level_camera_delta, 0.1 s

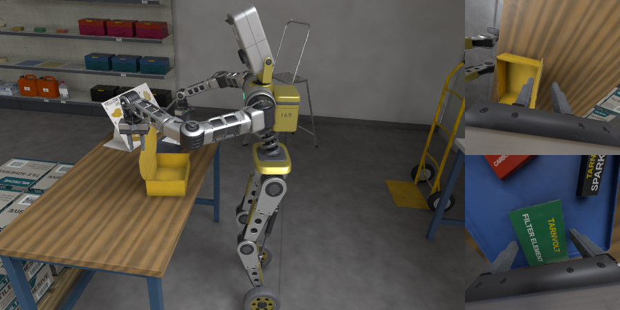R -287 888 2010, 0 100 0, -40 0 -92, 103. L -372 657 1263, 0 100 9, -100 0 -2, 35. Base. Camera 1723, 1 48 88, 100 -3 0

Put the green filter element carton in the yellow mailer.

R501513500500500500500 L500500500 B500500500
